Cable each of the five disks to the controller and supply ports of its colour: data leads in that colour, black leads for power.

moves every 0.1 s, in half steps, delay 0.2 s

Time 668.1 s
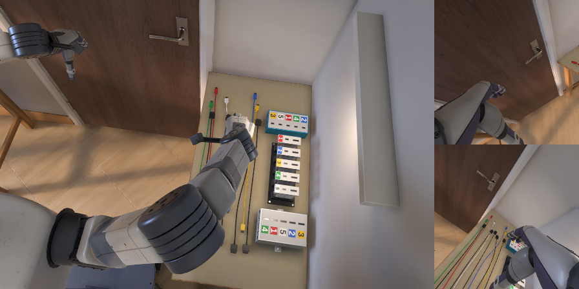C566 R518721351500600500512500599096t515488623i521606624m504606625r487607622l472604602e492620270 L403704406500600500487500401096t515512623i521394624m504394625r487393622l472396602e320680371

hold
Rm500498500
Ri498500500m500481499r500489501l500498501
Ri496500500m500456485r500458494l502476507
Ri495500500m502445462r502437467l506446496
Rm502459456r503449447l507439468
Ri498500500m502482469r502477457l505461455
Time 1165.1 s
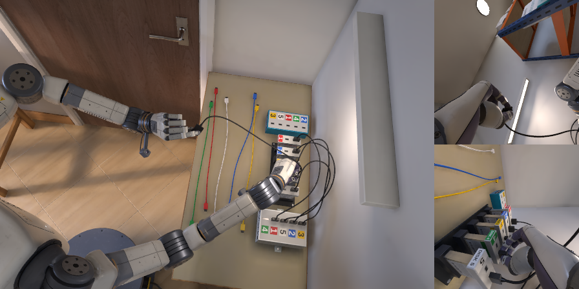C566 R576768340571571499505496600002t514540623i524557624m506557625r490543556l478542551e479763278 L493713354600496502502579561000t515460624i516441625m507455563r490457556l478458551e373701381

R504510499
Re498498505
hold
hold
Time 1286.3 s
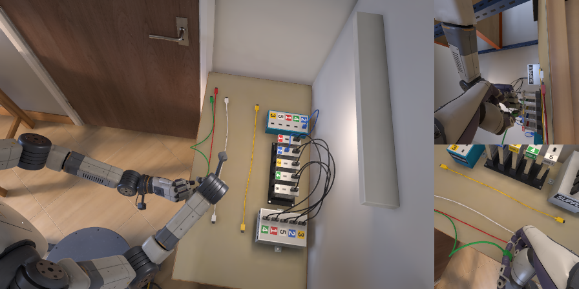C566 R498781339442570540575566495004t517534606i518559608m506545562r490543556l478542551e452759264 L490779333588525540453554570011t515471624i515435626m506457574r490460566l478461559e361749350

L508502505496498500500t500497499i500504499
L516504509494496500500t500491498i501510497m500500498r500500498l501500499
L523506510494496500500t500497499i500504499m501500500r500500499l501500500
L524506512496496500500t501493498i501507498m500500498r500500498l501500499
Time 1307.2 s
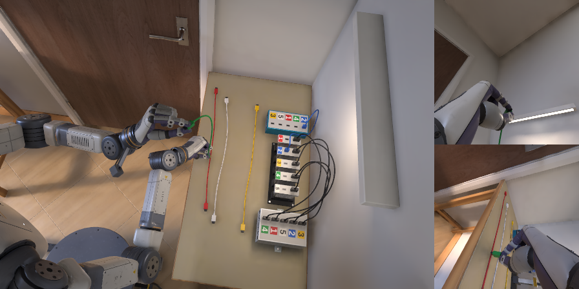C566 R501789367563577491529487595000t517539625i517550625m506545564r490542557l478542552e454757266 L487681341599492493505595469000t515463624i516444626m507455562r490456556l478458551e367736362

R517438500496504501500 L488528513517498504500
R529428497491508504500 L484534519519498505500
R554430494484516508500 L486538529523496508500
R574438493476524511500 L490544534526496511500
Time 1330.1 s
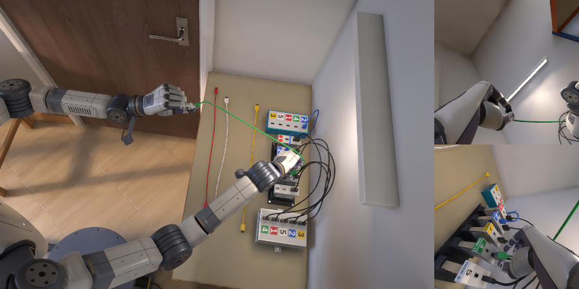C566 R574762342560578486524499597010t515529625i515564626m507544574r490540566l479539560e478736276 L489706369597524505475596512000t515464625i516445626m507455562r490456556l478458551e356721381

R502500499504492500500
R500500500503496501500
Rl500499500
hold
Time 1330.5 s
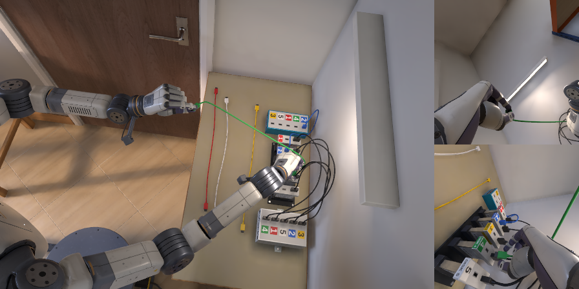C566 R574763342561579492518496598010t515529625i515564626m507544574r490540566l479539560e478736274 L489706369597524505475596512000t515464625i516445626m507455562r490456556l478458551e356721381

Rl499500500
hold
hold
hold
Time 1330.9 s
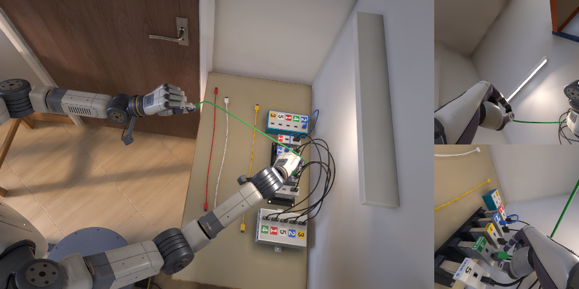C566 R574763342560579492518496598010t515529625i515564626m507544574r490540566l478539560e479736274 L489706369597524505475596512000t515464625i516445626m507455562r490456556l478458551e356721381

Rt500506500i501495500l501500500
hold
Ri501494500
Rt500501500i500498500
Rt501508498i501491498m500500499r500500499l500500499
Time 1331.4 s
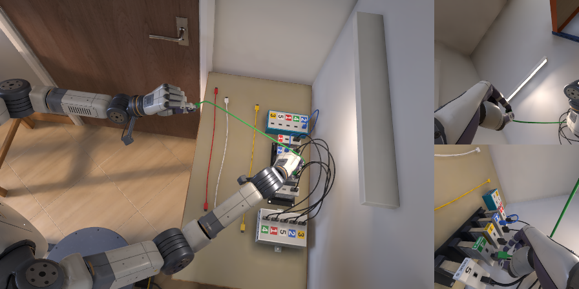C566 R574763342560579492518496598005t515533625i516561626m507544574r490540566l479539560e479736274 L489706369597524505475596512000t515464625i516445626m507455562r490456556l478458551e356721381

Rt501515495i502485495m500500497r500500497l500500497
Rt502520493i503481492l501500497
Ri503482493m500500497r500500497
Rm500500497r500500497l501501497
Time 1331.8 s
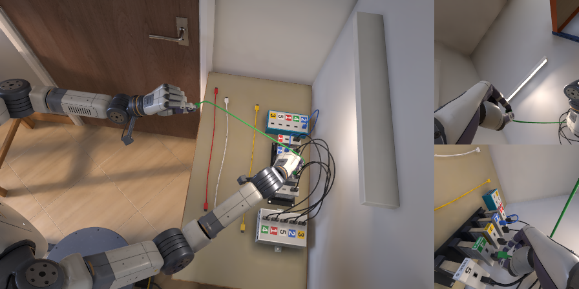C566 R574763342560579492518496598002t515534624i516559626m507544572r490540565l479539558e479736274 L489706369597524505475596512000t515464625i516445626m507455562r490456556l478458551e356721381

Rm500500497r500500497
Rm500500497r500500497l500500498
Rm500500497r500500497l500500498
hold
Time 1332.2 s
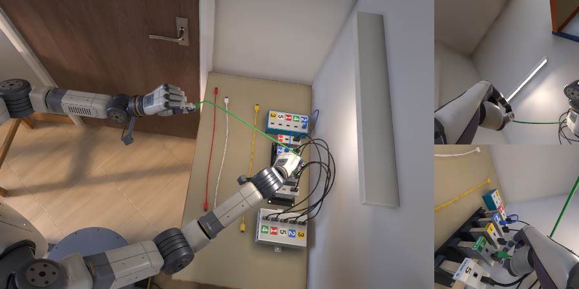C566 R574763342560579492518496598002t515534624i517559626m507544568r490540561l479540555e479736274 L489706369597524505475596512000t515464625i516445626m507455562r490456556l478458551e356721381

Rm500500497r500501497l500501498
hold
hold
Rm500501498r499501499l500501499
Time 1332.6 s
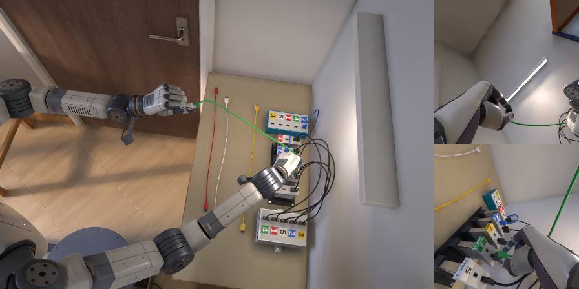C566 R574763342560579492518496598002t515534624i517559626m507544565r490540558l479540552e479736274 L489706369597524505475596512000t515464625i516445626m507455562r490456556l478458551e356721381

hold
hold
R483492507498502501500r500502499 L500494494497502499500
R466488517497506503500 L499488487494502496500
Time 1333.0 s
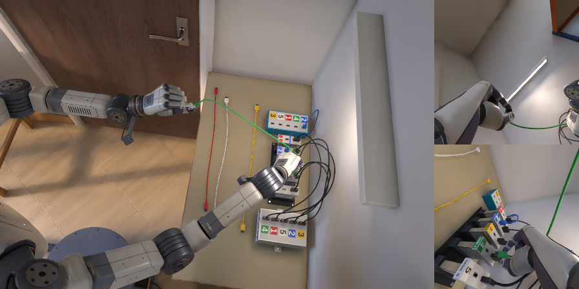C566 R574763342560579492518496598002t515534624i517559626m507545563r490541557l478541551e479736274 L489706369597524505475596512000t515464625i516445626m507455562r490456556l478458551e356721381

R446496538494514507500 L498482479491502493500
R437510552491518510500 L496478474487502490500
R423522556491516505500 L497474471487504488500
R415528546493510498500e444536528 L497472471487504488500
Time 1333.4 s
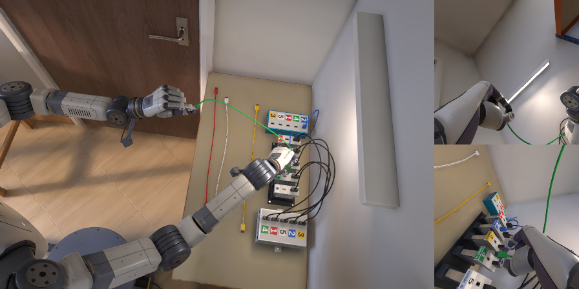C566 R565762348556581484526501597002t515534624i517559626m507545563r490543556l478541551e474738279 L489703365598520502480598507000t515464625i516445626m507455562r490456556l478458551e356724379

R405536533495504491500 L498472468485504489500
R402534525497500486500e441554482 L498472467485502489500
R401532521498496484500e452550465 L498472468485502489500
R401528521499496486500e462540463 L498472467487502490500
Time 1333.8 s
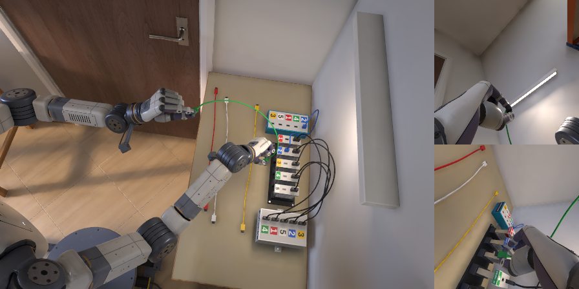C566 R547768356559578479530503595002t515534624i517559626m507545563r490543556l478541551e463747281 L488697359599513498487599497000t515464625i516445626m507455562r490456556l478458551e358728376

R398526525499498487500e467532470 L498472468486502491500
R399520528499498487500e477522475 L498472468485502489500
R398518529498500488500e485516482 L497472469485502489500
R401520528498502488500e486512492 L498472468485502489500
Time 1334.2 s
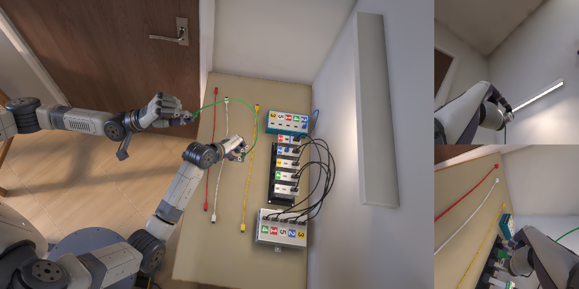C566 R527773361567571480528501596002t515534624i517559626m507545563r490543556l478541551e456754275 L488691353600505496494599487000t515464625i516445626m507455562r490456556l478458551e361732371

R408534527498502490500e489508498 L498472468485502489500
R418552526499500492500e491504499 L498472468486502491500
R438568518498500494500e496500501 L497474471486502491500
R461574511499502496500e501498502 L498478473488502492500
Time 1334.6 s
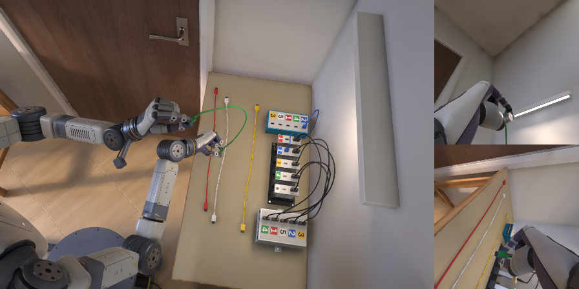C566 R508780367572566478529500596002t515534624i517559626m507545563r490543556l478541551e454756273 L487685346600497494501597477000t515464625i516445626m507455562r490456556l478458551e365735366

R481564505e510496503 L500482478491502493500e513500490
R493546503e507496502 L501486485494502496500e511494500
R498526501 L499494492497500497500e505494502
R500510500 L499498496
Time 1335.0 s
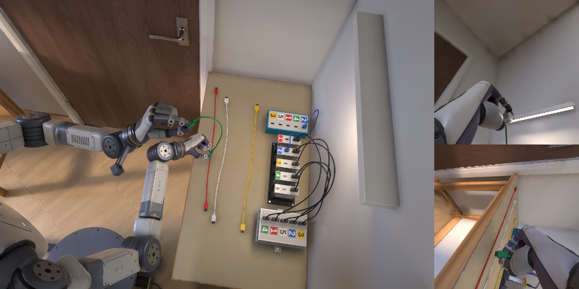C566 R503792368573564477530500595002t515534624i517559626m507545563r490543556l478541551e454755274 L487681342599492493505595470000t515464625i516445626m507455562r490456556l478458551e367736363

hold
hold
hold
hold
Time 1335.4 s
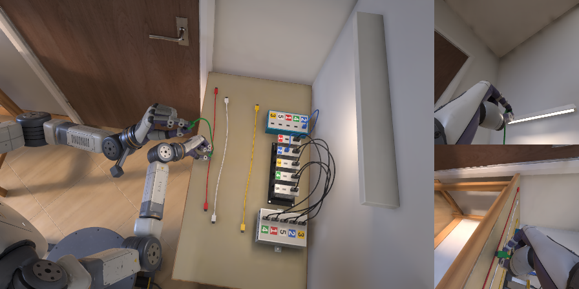C566 R503793368573564477530500595002t515534624i517559626m507545563r490543556l478541551e454755274 L487681341599492493506595470000t515464625i516445626m507455562r490456556l478458551e368735363

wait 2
Rt501516495i502485494
Rt500507498i500494498
Rt500499500i500501500
Rt500497500i500503500
Rt500495500i500504500 Li502511496
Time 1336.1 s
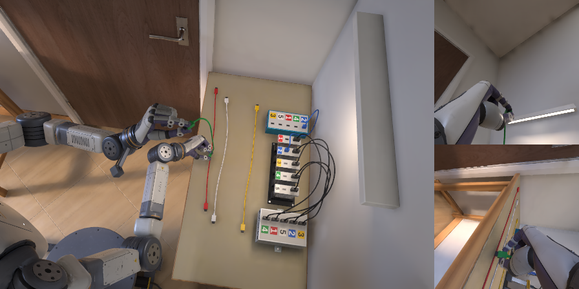C566 R503793368573565477530500595003t515534624i516560626m507545563r490543556l478541551e454755274 L487681341599492493506595470000t515464625i516445626m507455562r490456556l478458551e368735363

Rt500490500i500510500m500499504r500500503l500500502
Rt500492500i499508500r500499504l500499503
Rt500496500i499505500m500499508r500498507l501498506
Rm500499507
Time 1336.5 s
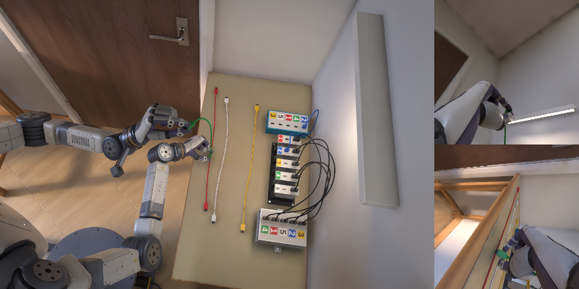C566 R503793368573565477530500595014t515526625i516567626m507544565r490543557l478541552e454755274 L487681341599492493506595470000t515464625i516445626m507455562r490456556l478458551e368735363

Rm499500506r500501503l500500503
Rm499500502r500500502l500500502
R492492501m500500502r500500502l500500502
R484484504503500503500r500499502
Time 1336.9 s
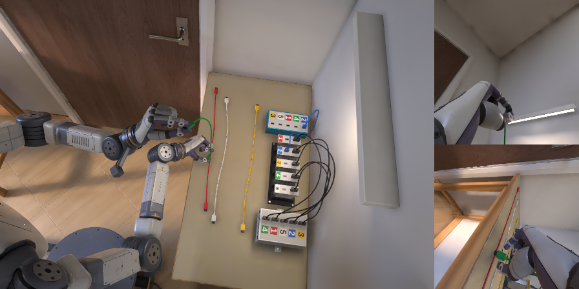C566 R503793368573565477530500595017t515524625i515570626m506543573r490542563l478540557e454755274 L487681341599492493506595470000t515464625i516445626m507455562r490456556l478458551e368735363

R479476502509498507500
R478470498515498511500r500499501
R483470494518498514500
R486474492518500514500
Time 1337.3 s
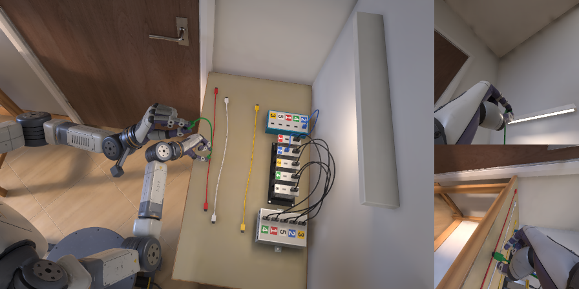C566 R500790369571568480529497596017t515524625i515570626m507543574r490541565l478539559e454756272 L487681341599492493506595470000t515464625i516445626m507455562r490456556l478458551e368735363

R491482493516500513500
R494486496513500510500
R499492496507500506500
hold
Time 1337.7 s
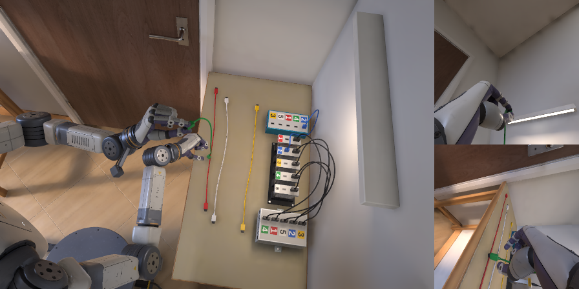C566 R497785368564576490529488595017t515524625i515570626m507543574r490540566l479540559e454757267 L487681341599492493506595470000t515464625i516445626m507455562r490456556l478458551e368735363

R500500500
hold
hold
hold
R503502501501506502500t500502499i500497499
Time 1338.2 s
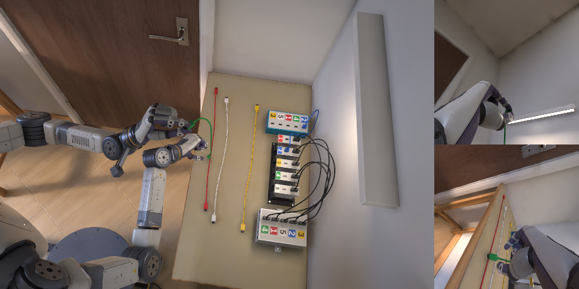C566 R497785368563577491529487595017t515524625i515570626m507543574r490540566l479540559e454757267 L487681341599492493506595470000t515464625i516445626m507455562r490456556l478458551e368735363

R505502502500512506500t500508498i501491498m500501499r500500499l500500499
R510504503499518509500t500503499i500496499m500501500r500501500l500499500
R510504505499522509500t501508499i501493499m500500498r500500498l500500499
R511506502499524509500t501512497i501489497m500500497r500500497l501500497e500488532
R512504504501526508500t501514496i502487496r500500497e514482531
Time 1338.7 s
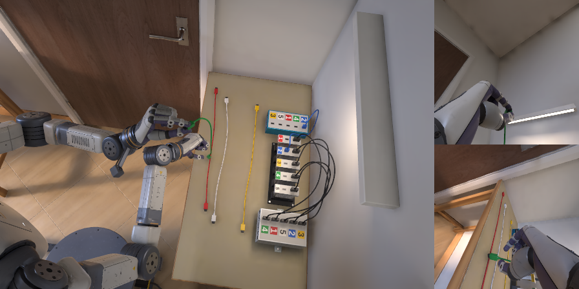C566 R498786368559580485538488592010t515529623i516564624m507544573r490540566l478539559e452757271 L487681341599492493506595470000t515464625i516445626m507455562r490456556l478458551e368735363

R513504501501526508500t499494502i499506502m500500502r500500502l500500502e522478528
R511504502500524511500m500500502r500500502l500500502e518480530
R511504502500524511500m500500502r500500502e510482531
R510504505499522509500m499500501r500500501l500500501
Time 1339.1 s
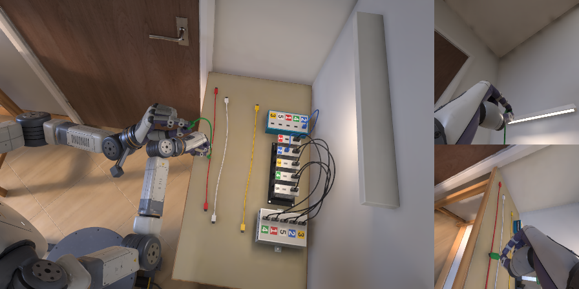C566 R500787368550583476555491583001t516536623i516559624m507543572r490540564l479539558e455753277 L487681341599492493506595470000t515464625i516445626m507455562r490456556l478458551e367735363

R510504503500518506500
R507502502500512504500t500499500m500500501
hold
R500500500500502500500
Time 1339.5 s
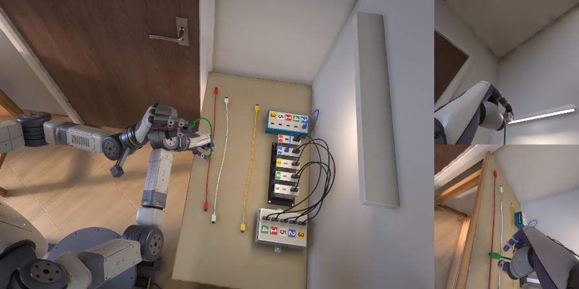C566 R502788368541586470566494575011t515528625i516565626m506543574r490540566l478539559e455751282 L487681341599492493506595470000t515464625i516445626m507455562r490456556l478458551e368735363

hold
R500500500
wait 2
R505506496501498502500t500504499i500497499
R509512495500496504500t501509498i501491498m500500498r500500498l501500499
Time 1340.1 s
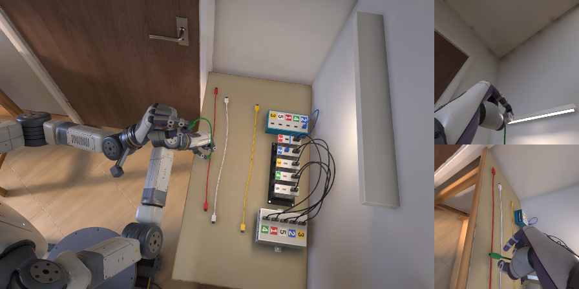C566 R502788368541586469568495574011t515528624i515565626m507543574r490540566l478539559e455751283 L487681341599492493506595470000t515464625i516445626m507455562r490456556l478458551e367735363

R508514493t500503499i500497499m499500500r499500500l501500500
R507514495t501507498i501494498m500500498r500500499l500500499
Rt499496501i499504501m500500501r500500501l500500501
Rt500502500i500498500m501500500r500501500l501500500
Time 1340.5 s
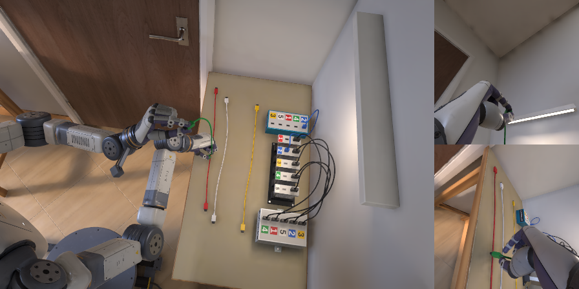C566 R503790367539587469566496575003t516534623i516559624m506543573r490540565l479539559e456751281 L487681341599492493506595470000t515464625i516445626m507455562r490456556l478458551e367735363

R500500500t500507498i501492498m500500497r500500497l500500498
Rt500502501i500498501m500500501r500500501l500500501
Rt499500502i499501502l500500501
Rt500498501i500503501r500500502
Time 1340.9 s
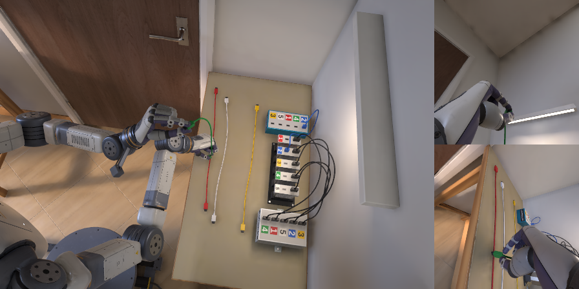C566 R503791367539587470566496575000t516537623i516555624m507543572r490540564l479539558e456751281 L487681341599492493506595470000t515464625i516445626m507455562r490456556l478458551e367735363

Rt500507498i501493498m500500499r500500498l500500498
Rt501509497i502491497m500500497r500500497
Rt501507498i501493498r500500497l501500497 Lt502489496
R500498500t500505499i500496499m500500497r500500497l501501497
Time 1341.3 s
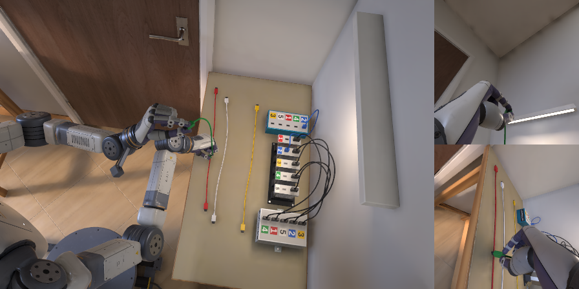C566 R503791367539587470566496575000t515538623i517555624m507543573r490540564l478539558e456751281 L487681341599492493506595470000t515464625i516445626m507455562r490456556l478458551e367735363

R500496500i500496499m500500497r500500497
R500492500m500500497r500501498
R500490500m500500497r500501498l500500499
R500490500i501496499
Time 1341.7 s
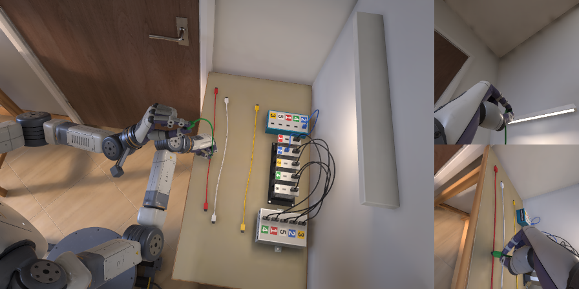C566 R503790367539587470566496575000t515539624i516555625m507544569r490540561l479540555e456751281 L487681341599492493506595470000t516463624i516444626m507455562r490456556l478458551e367735363

hold
hold
Rt500505498i500495498
hold
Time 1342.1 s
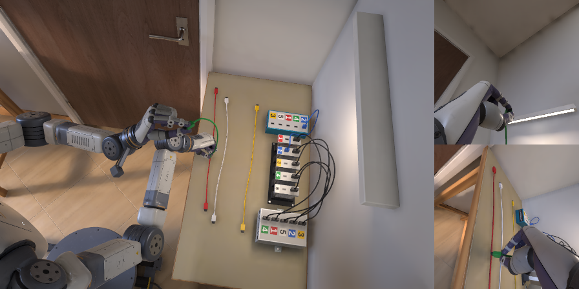C566 R503789367539587470566496575000t515539624i517554625m507544567r490541560l479540554e456751281 L487681341599492493506595470000t516463624i516444626m507455562r490456556l478458551e367735363

hold
R500482500t500505499 L499504503505500502500
R504460500e522488500 L497512503510500503500
R519436499496498506500 L495518508515498505500
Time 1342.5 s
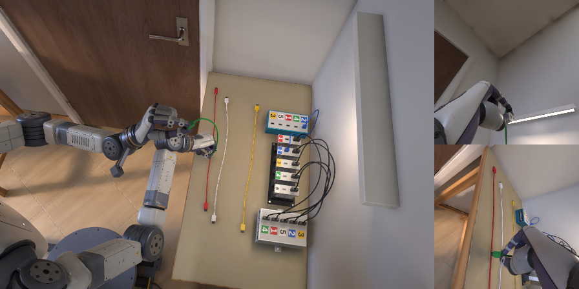C566 R503788367539587469566496575000t516539623i516554624m507544567r490541560l479540554e456751281 L487681341599492493506595471000t516463624i516444626m507455562r490456556l478458551e367735363

R536428494492496512500 L494526511519498505500t500490497
R562432493484494519500 L494530513524498508500
R586444490480492525500m500500501 L496534519527496509500
R603456488478486526500 L500536522527494509500
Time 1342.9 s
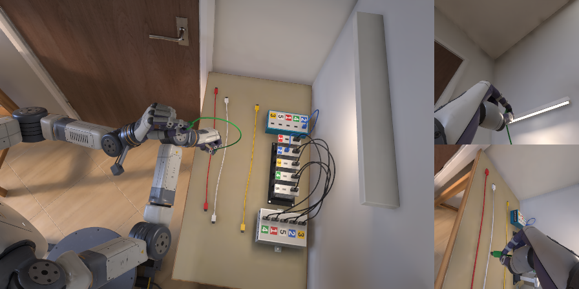C566 R510775366534588466564505576000t516540624i516554625m507544567r490541560l479540554e463745284 L486686343600497494502599483000t516464624i516445626m507455562r490456556l478458551e363734368

R607464484483480522500r500500501 L501540525527494509500
R604464481489474515500 L504538526525494510500
R601458478497468508500l500500501 L505538530525494510500
R596454476502464499500 L509538533523494510500
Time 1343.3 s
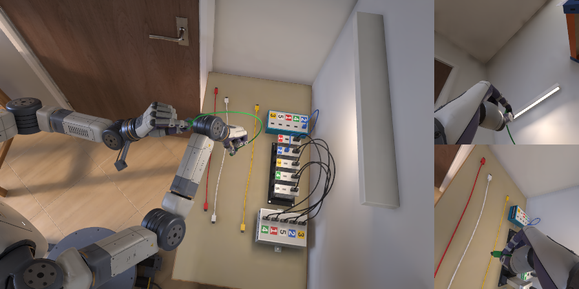C566 R531767362525587458552524582000t516540624i516554625m507544568r490541560l479540554e474732289 L486694348600503498497600502000t516464624i516445626m507455562r490456556l478458551e360730373

R589454474505462496500 L511536534520492512500e495476519
R575458477507464495500 L515532533515492511500
R561464481509470495500m500500501 L513526529512492508500
R545474484506478493500 L511520522508494505500
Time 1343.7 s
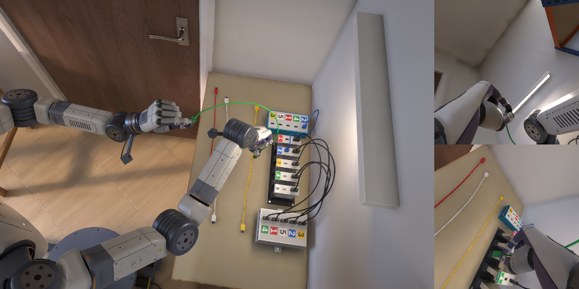C566 R549758358535588468530522593000t516540624i516554625m507544568r490541561l478540555e482724284 L488701355599510504489598516000t516464624i516445626m507455562r490456556l478458551e358726377

R530482488505484496500 L508514514506496504500
R515490494 L503506507
R504496499 L501502504
hold
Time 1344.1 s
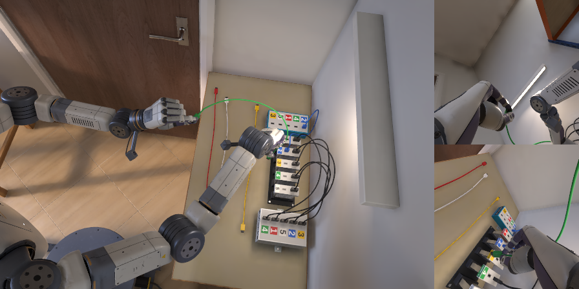C566 R556753355541588476519518597000t516540624i516554625m507544569r490541561l478540555e485722281 L490705359599513508486597520000t516464624i516445626m507455562r490456556l478458551e359725378

R500500500499500498500
R500500500
hold
hold
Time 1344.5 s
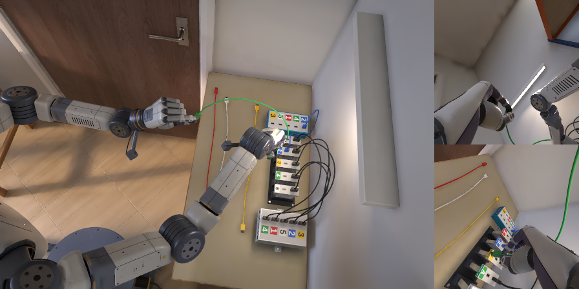C566 R556753355542587475519518597000t516540624i516554625m507544569r490541561l478540555e485722281 L490705359599513508486597520000t516464624i516445626m507455562r490456556l478458551e359724378

hold
Re487510516
Re476516527
Re470520533
Re472516532
R500500500500500500500e472512532
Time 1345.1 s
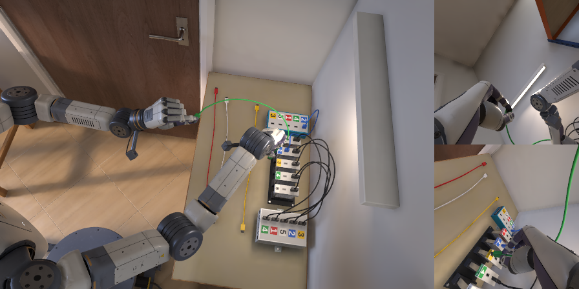C566 R556753356542587476519518597000t516540624i516554625m507544569r490541561l478540555e482725285 L490705359599513508486597520000t516464624i516445626m507455562r490456556l478458551e359724377

Re473508534
R500500500
Re489502515
hold
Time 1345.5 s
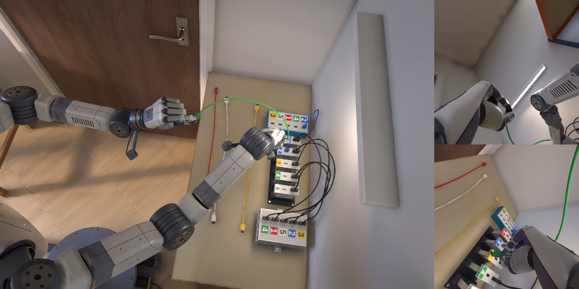C566 R556753355542588476519518597000t516540624i516554625m507544569r490541561l478540555e477727290 L490705359599513508486597520000t516464624i516445626m507455562r490456556l478458551e359725377

hold
R501500497
R510502487507496491500
R521506472515494483500
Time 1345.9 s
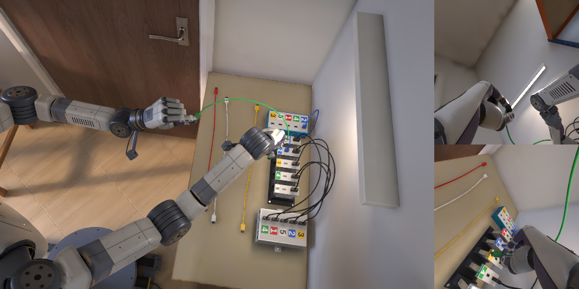C566 R556753355542588476519518597000t516540624i516554625m507544569r490541561l478540555e476727291 L490705359599513508486597520000t516464624i516445626m507455562r490456556l478458551e359725378

R536512454522490474500r500500501
R543514445526488468500
R543524445526488468500
R538530453521490472500
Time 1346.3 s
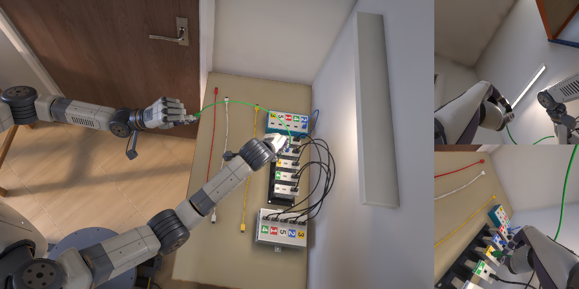C566 R561755350554583487515505599000t516540624i516554625m507544569r490541561l478540555e474738280 L490705359599513508486597520000t516464624i516445626m507455562r490456556l478458551e359724378

R526534468515494479500
R514530482508498488500
R506520493
R501508497502500499500
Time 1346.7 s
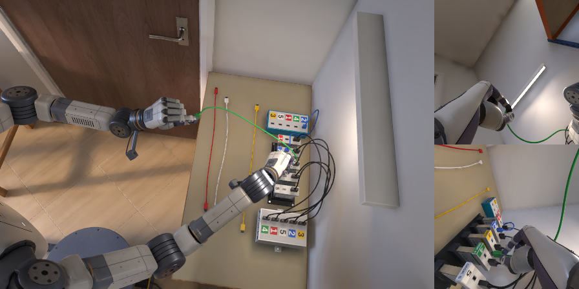C566 R568760342568573502509489599000t516540624i516554625m507544569r490541562l478540555e472745270 L490705359599513508486597520000t516464624i516445626m507455562r490456556l478458551e359724378

hold
hold
hold
R498502501501494497500
